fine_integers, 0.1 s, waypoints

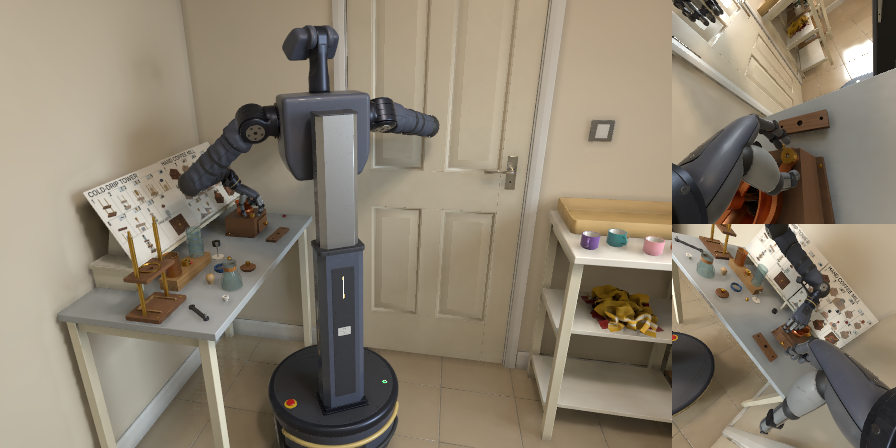R 360 -110 1047, 0 0 -100, 18 98 0, 96, tips 15 -12 123, 21 106 124, 4 106 125, -13 107 122, -28 104 102. L 444 222 864, -1 0 -100, 15 99 0, 41, tips 15 -19 124, 24 -74 126, 6 -75 125, -10 -41 66, -21 -39 60. Base. Camera -1477 403 1541, 89 -26 -36, -29 -96 -3
35969,-11038,104737,2787,31287,-5,9600,1495,-1203,12306,2110,10567,12423,396,10635,12532,-1253,10670,12162,-2814,10437,10222,44408,22207,86396,-2328,-31279,61,4113,1519,-1859,12445,2408,-7435,12550,607,-7508,12533,-978,-4073,6641,-2129,-3934,5967,0,0,0

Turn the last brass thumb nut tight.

35935,-11093,104760,2779,31265,12,9600,1492,-1200,12307,2112,10562,12425,393,10631,12533,-1256,10666,12164,-2815,10434,10224,44343,22089,86383,-1508,-31329,63,4119,1549,-1858,12446,2572,-7450,12546,608,-7557,12505,-980,-4074,6640,-2119,-3974,6031,2,4,6
